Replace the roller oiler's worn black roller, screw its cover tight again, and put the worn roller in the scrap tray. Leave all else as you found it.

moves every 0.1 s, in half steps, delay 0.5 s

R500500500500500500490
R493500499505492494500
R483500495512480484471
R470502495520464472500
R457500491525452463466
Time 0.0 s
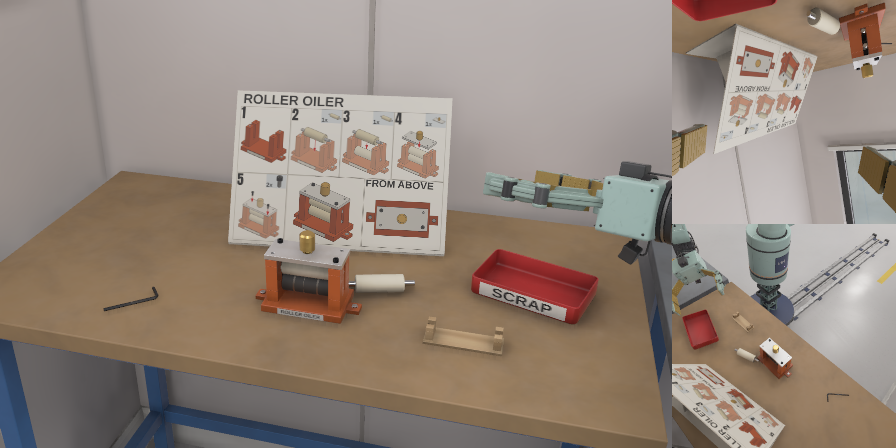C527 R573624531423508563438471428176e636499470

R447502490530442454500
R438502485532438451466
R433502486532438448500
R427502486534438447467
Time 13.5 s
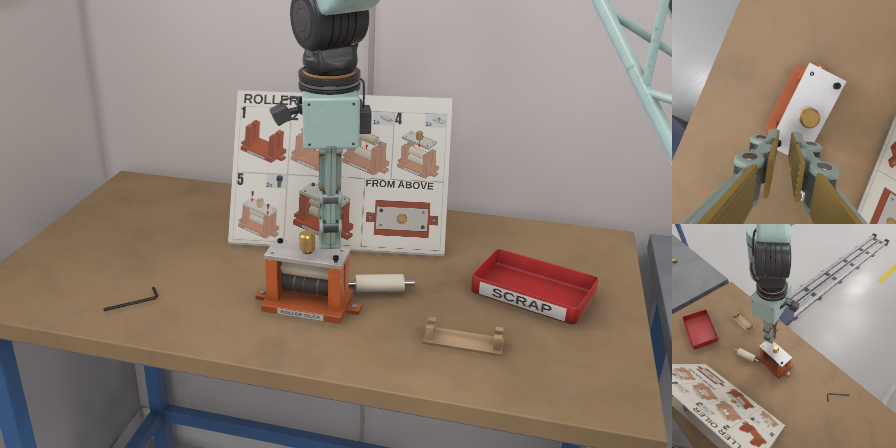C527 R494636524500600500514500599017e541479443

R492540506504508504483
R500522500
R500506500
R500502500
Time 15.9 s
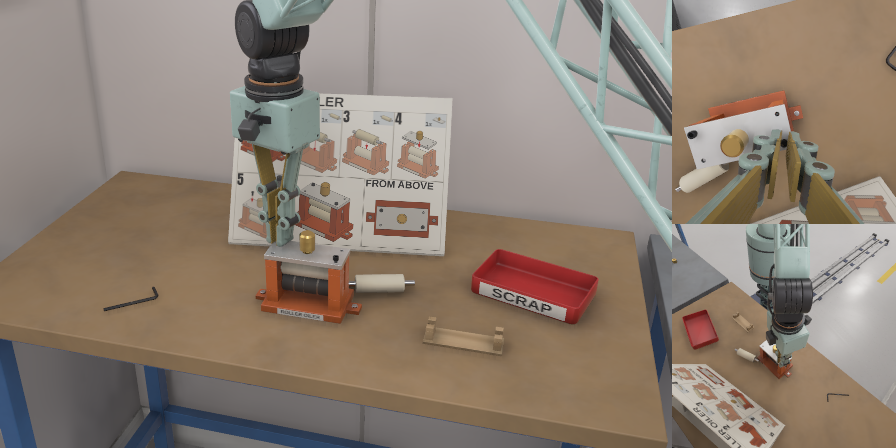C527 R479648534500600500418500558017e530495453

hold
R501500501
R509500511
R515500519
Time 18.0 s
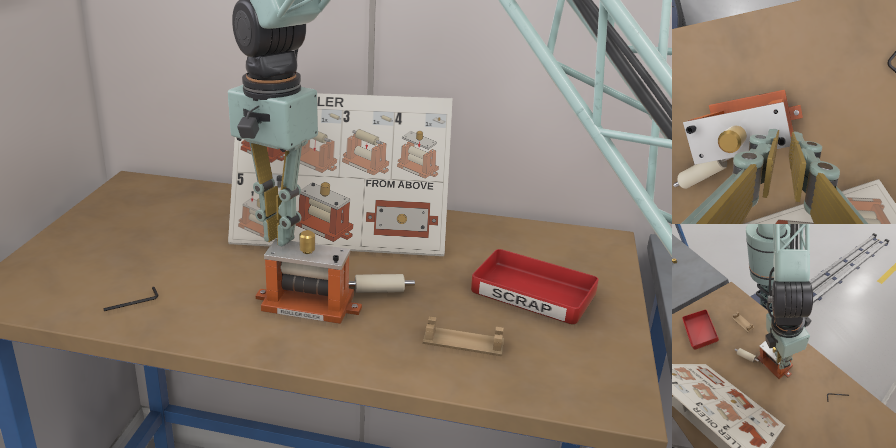C527 R479648536501600498418502558016e530497455

R481500467
R481500486
R480500504
R491502522
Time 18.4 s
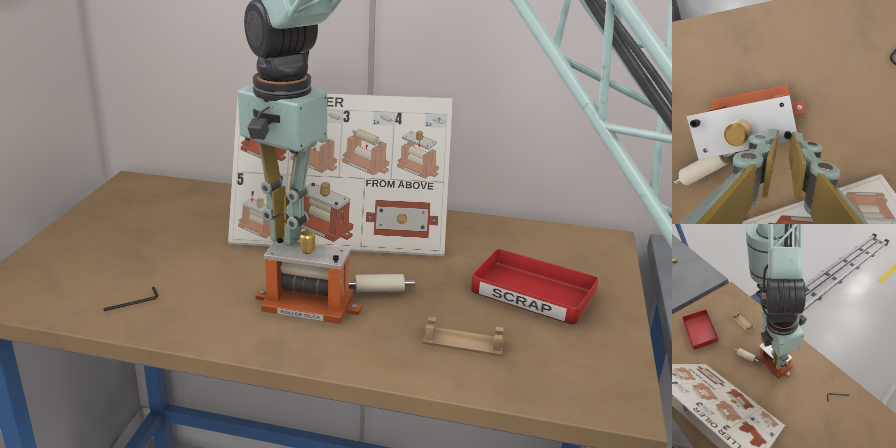C527 R480648534499600501419499558016e531494453

R507502528
R515500535
R517500532
R519500517
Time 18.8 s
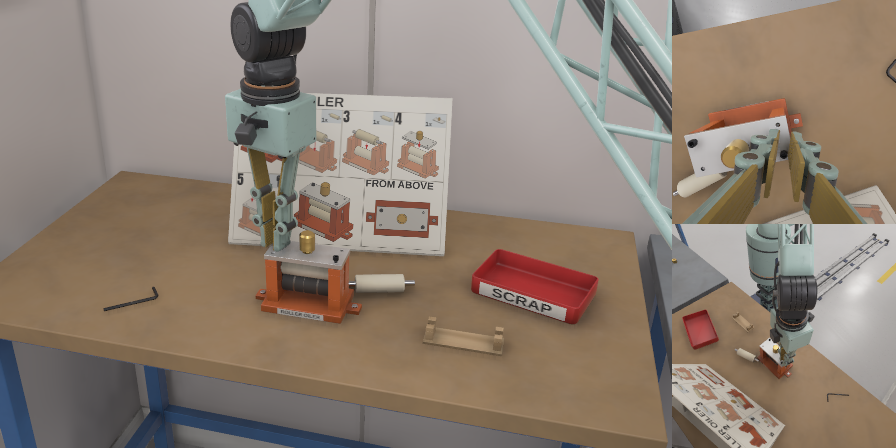C527 R476648532500600500419500558016e528494451

R521500497
R507500480
R491500471
R484500464
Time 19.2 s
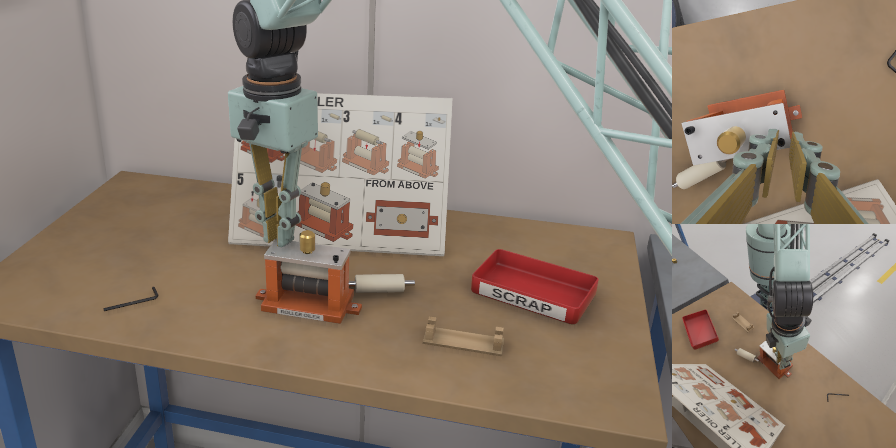C527 R479648536501600499418501558016e530496454

R481500467
R481500486
R480502504
R491502522
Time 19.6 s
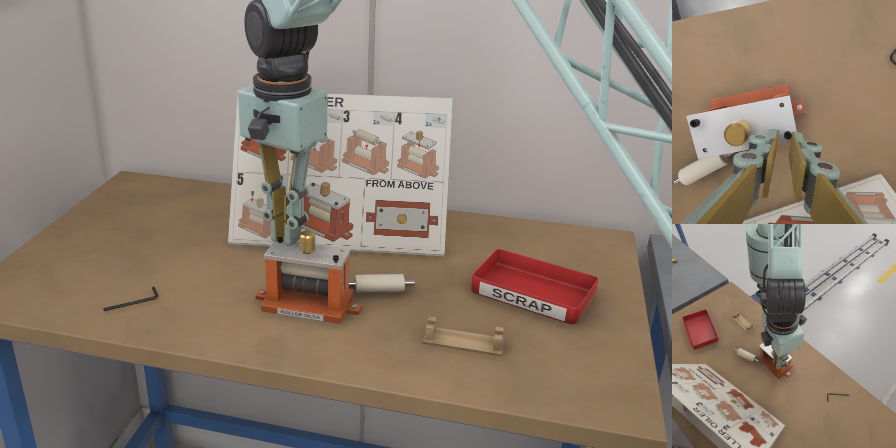C527 R480648535499600501419499558016e531493453

R507500528
R515500535
R516500533
R521500519
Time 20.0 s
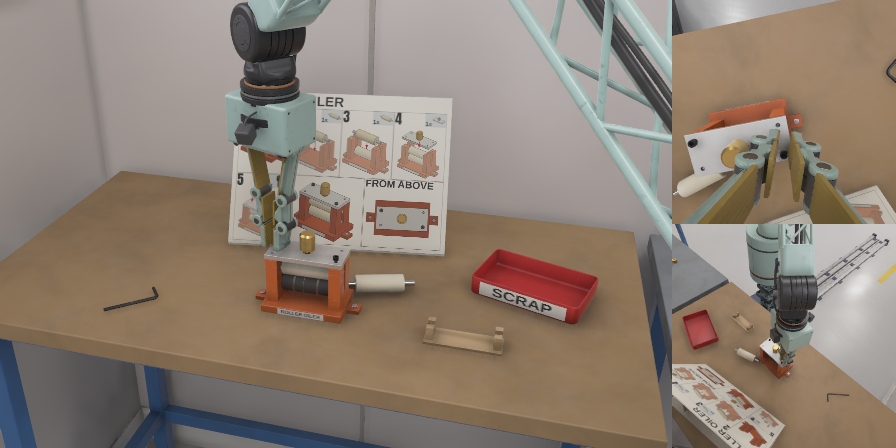C527 R476648532500600501418500558015e528494451

R521500497
R507500480
R491500471
R484500464
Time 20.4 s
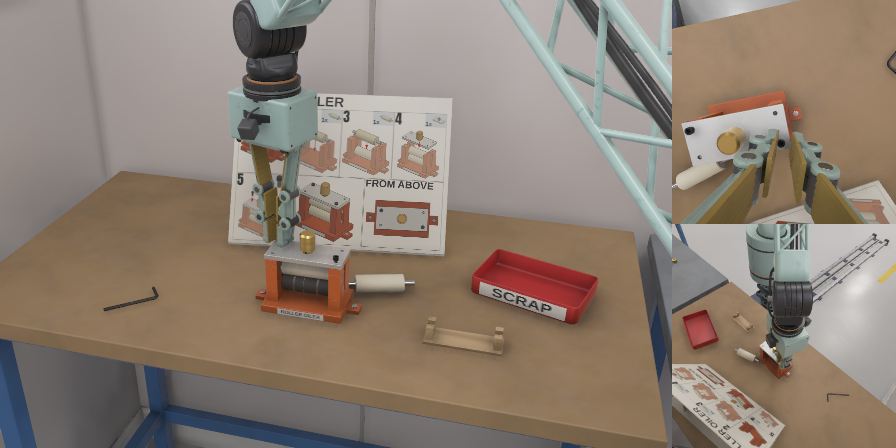C527 R480648537501600499418501558016e530497455

R482500466
R479500484
R479500506
R491502522
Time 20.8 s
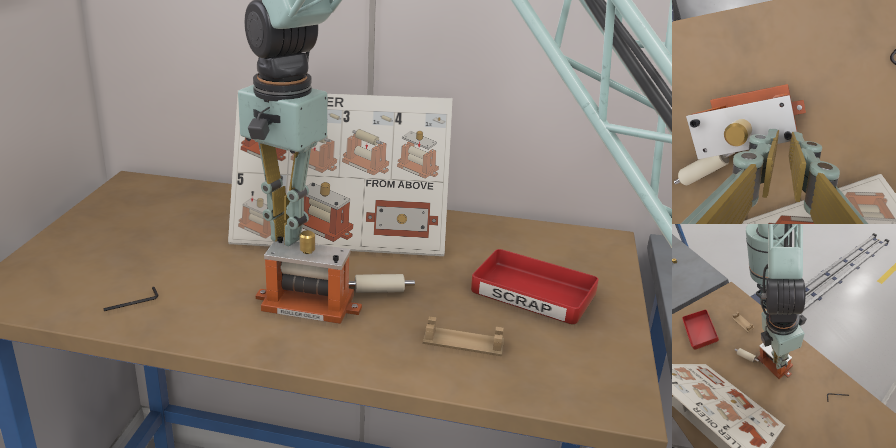C527 R480648535499600501419499558016e531494453

R509502529
R516500536
R516500533
R519500514
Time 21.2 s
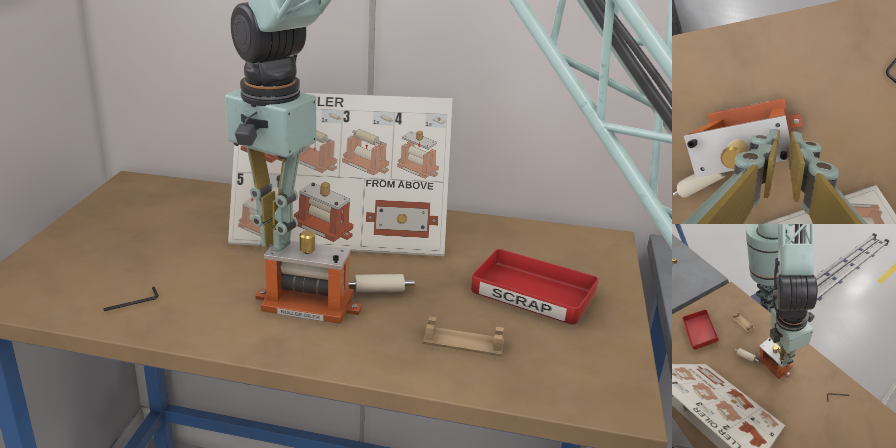C527 R476648532501600500419500558016e528494451

R518500495
R507498477
R491500471
R484500467
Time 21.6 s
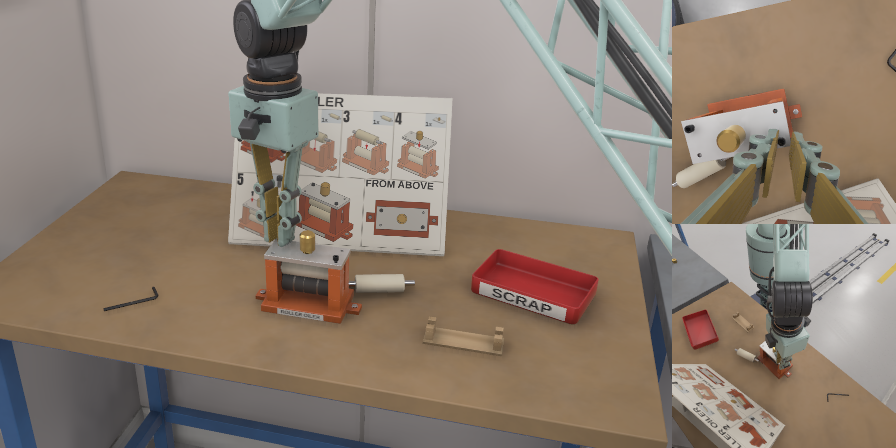C527 R479648537501600499418501558016e530497455

R483500471
R481500488
R481500507
R493500523
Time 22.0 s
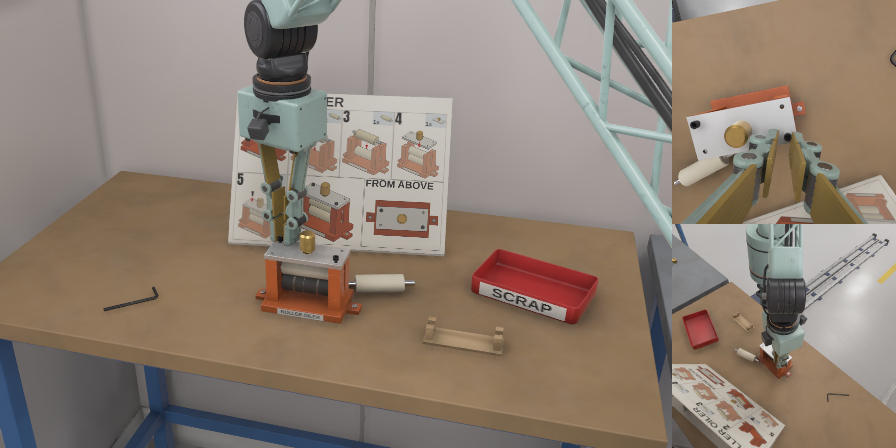C527 R480648534499600501418499558016e531494453

R509500529
R515500535
R516500530
R514500518
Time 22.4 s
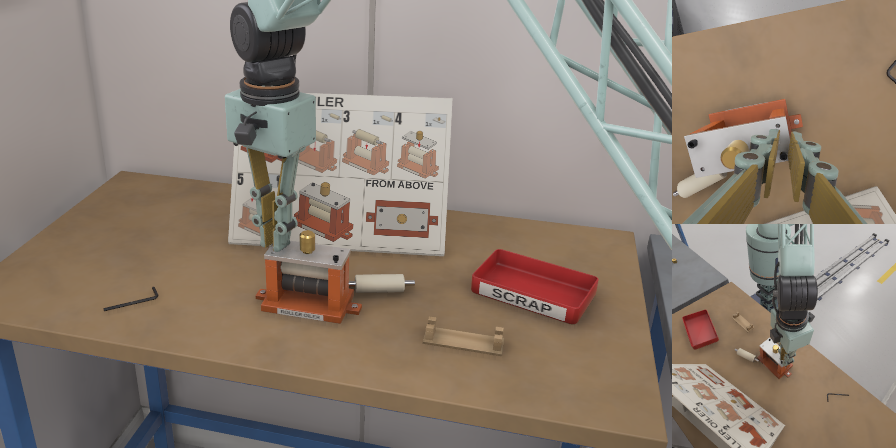C527 R476648532500600501418500558015e528494451

R509500502
R496500486
R489500477
R489500482
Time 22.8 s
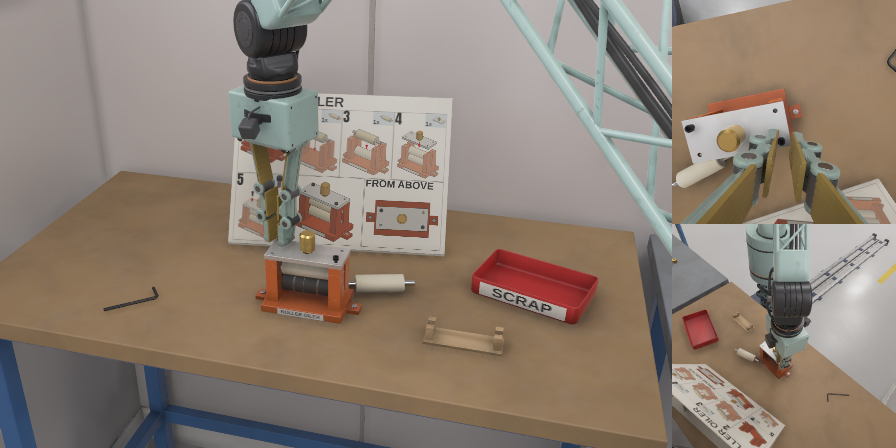C527 R480648537501600499418501558016e530497455

hold
hold
hold
R501478499503496500503
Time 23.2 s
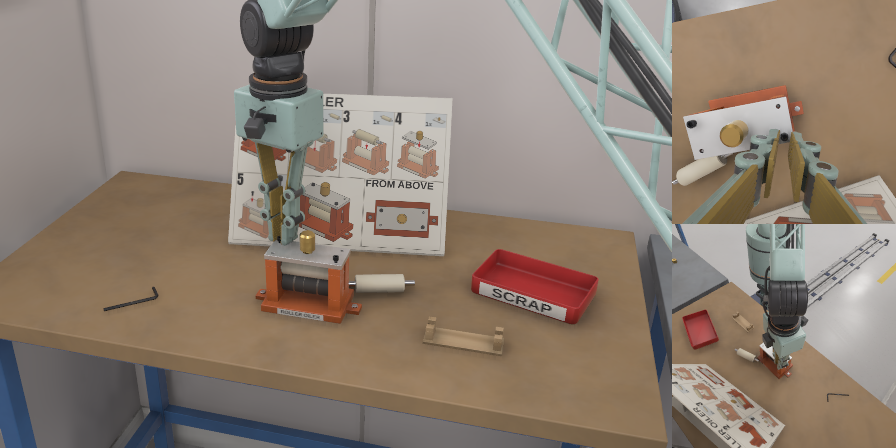C527 R479648535500600500418500558014e530495453

R505456494508490497511
R516436479522478493500
R525440469533464489513
R525454463535462488500
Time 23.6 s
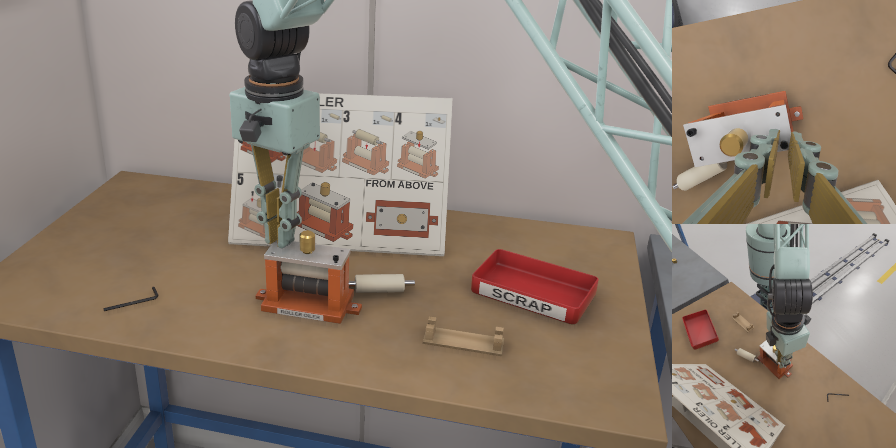C527 R479648534500600500418500558014e530495453

R522474469530468487500
R520490472526472489500
R521490470526472489506
R517496475522476490500
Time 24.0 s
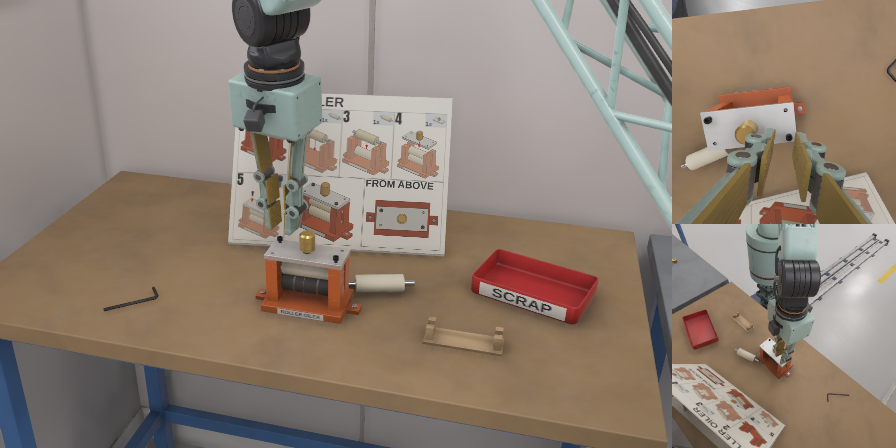C527 R482636530502598518409495540037e533482441

R510506482517484493500
R509512490514486494500
R509510490511486494500
R508510488511486494500
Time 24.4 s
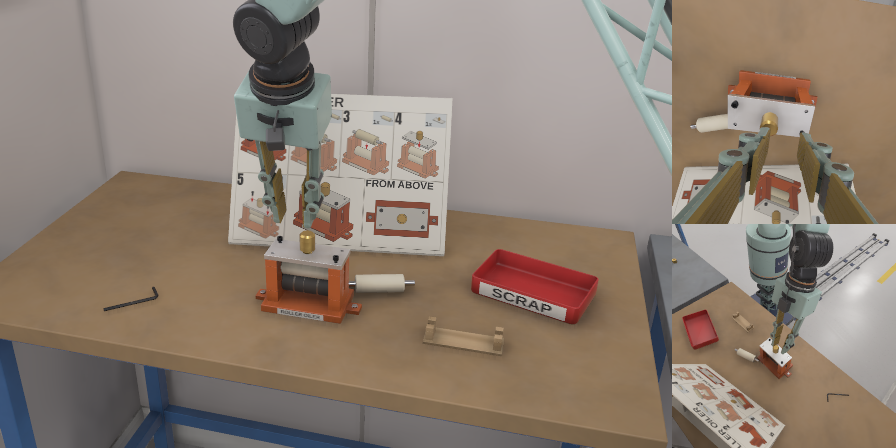C527 R487633524503593536402495521043e535471428

R511510488512486495500
R507520495511488496500
R504540511510492498500
R503552524505494497500
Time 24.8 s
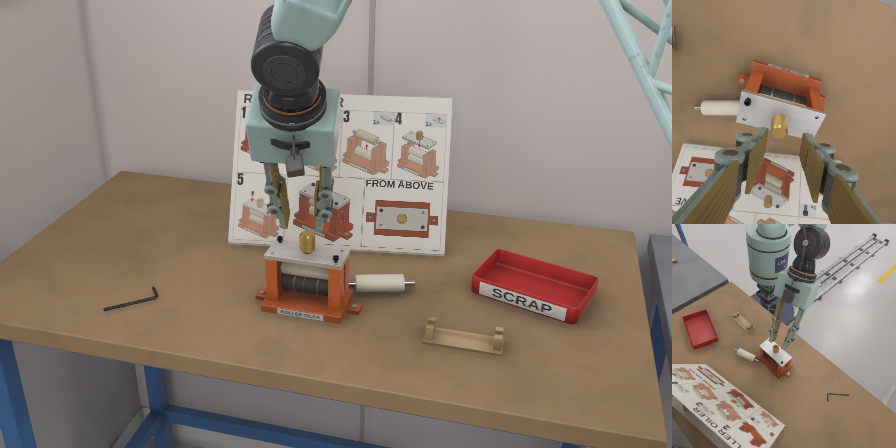C527 R489635522502589546400497509044e535469424

R502544525
R501526517500500500460
R499512507501500501460
R500502503501500501460
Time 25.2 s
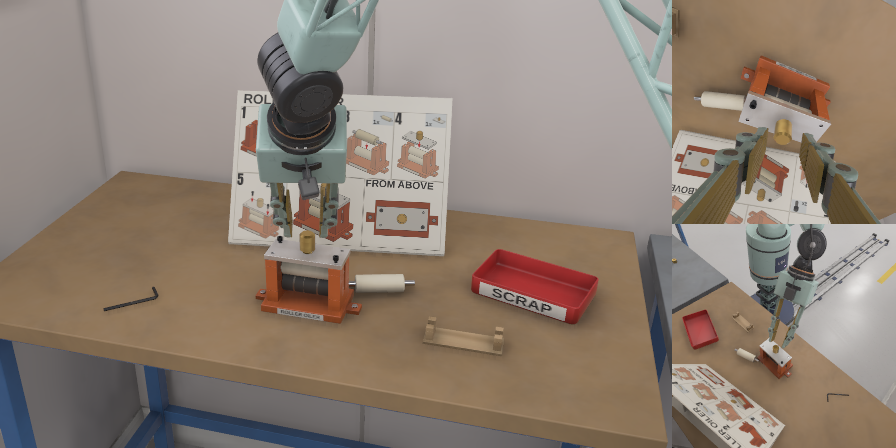C527 R490641522499584554400500499044e533470425

R500498500500500500460
R500498500500500500500
hold
hold
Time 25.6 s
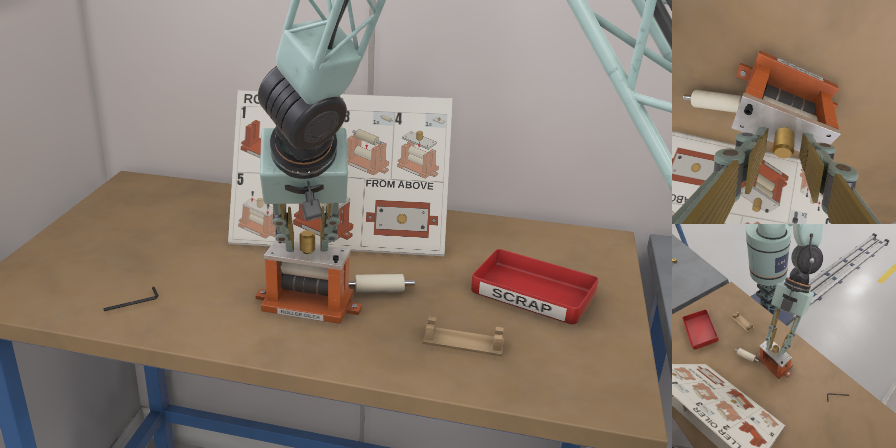C527 R490646525499584554400500499041e530475430

hold
R500490500
R500478500
R504464493
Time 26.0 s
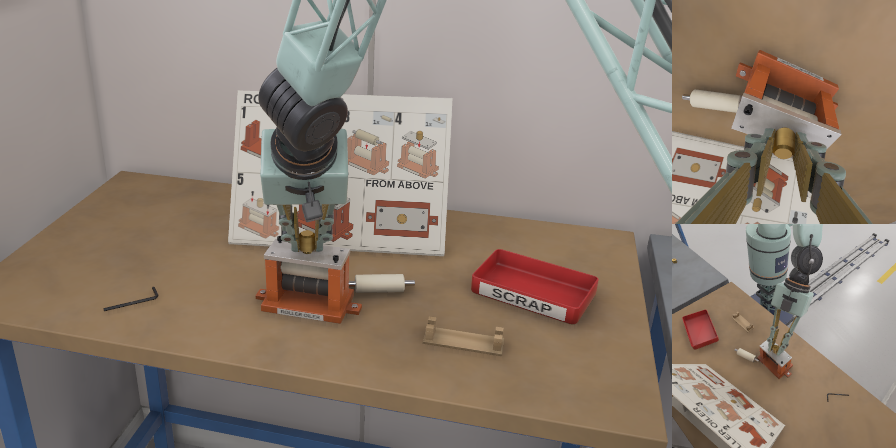C527 R490646525499584554400500499025e530475430

R510458480
R525472447
R542496414
R552520396
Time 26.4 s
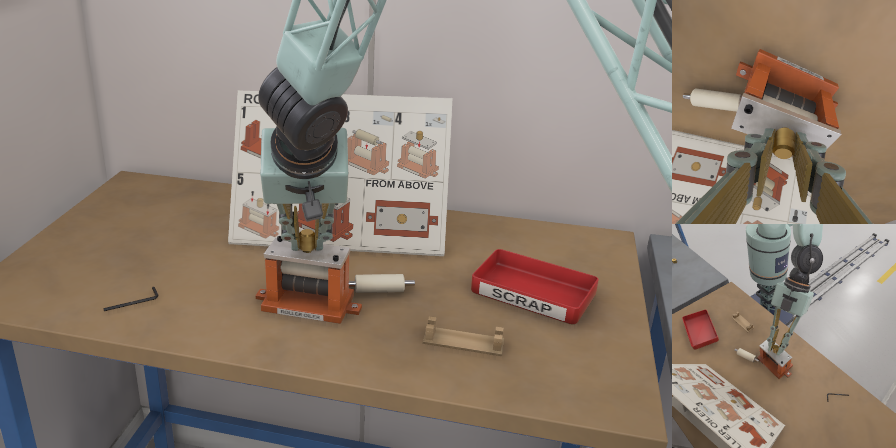C527 R490643525499584554400500499025e531474429

R556540392
R552562399
R548580409
R540590428
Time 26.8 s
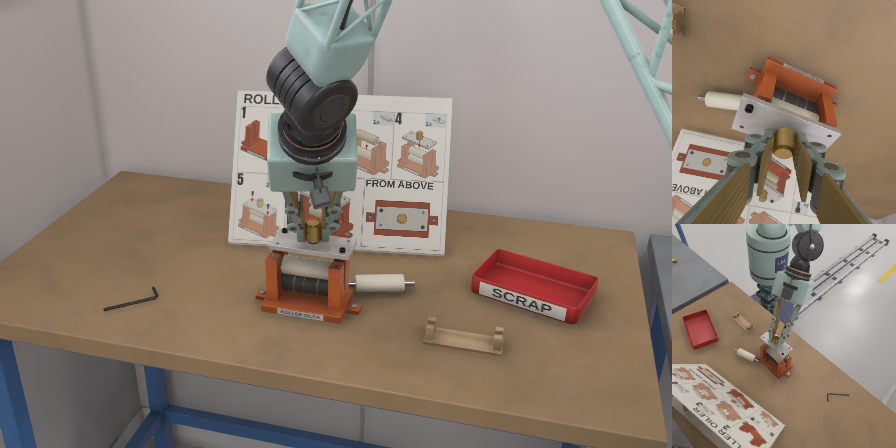C527 R495639515498583555400499498025e536467421

R530588449
R517576472
R508560488
R501540496
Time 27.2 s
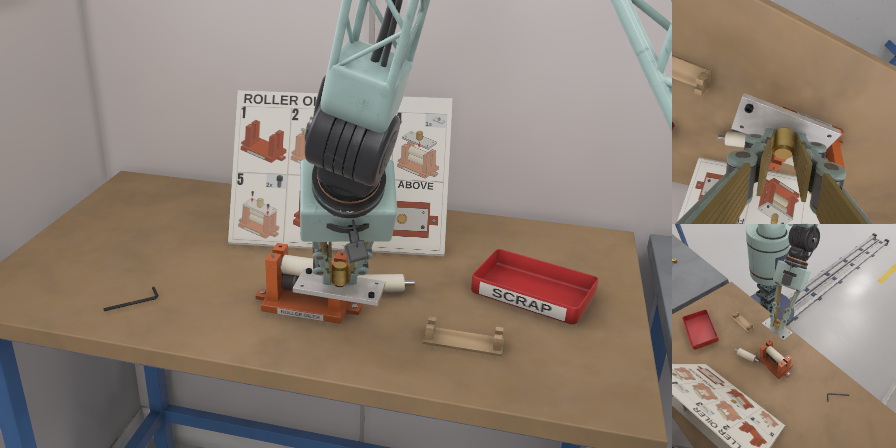C527 R507652492498583556400499498025e532467419

R499524499
R500510500
hold
hold
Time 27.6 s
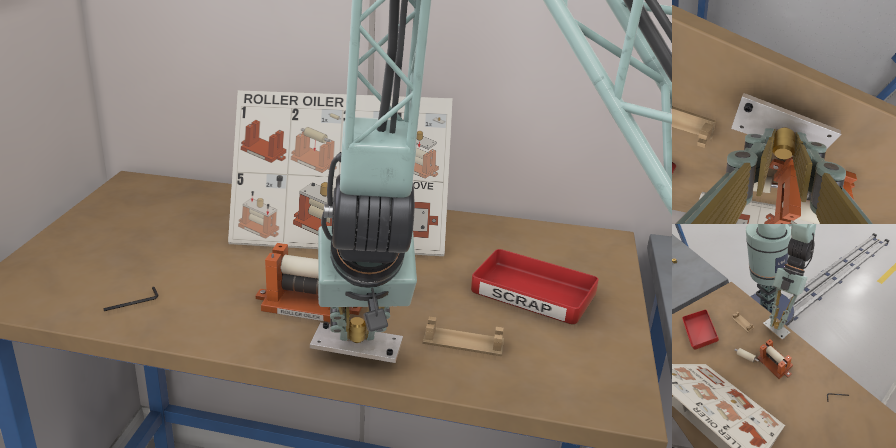C527 R510666486499583555400500499025e522478428

hold
R500500500500500500519
hold
hold
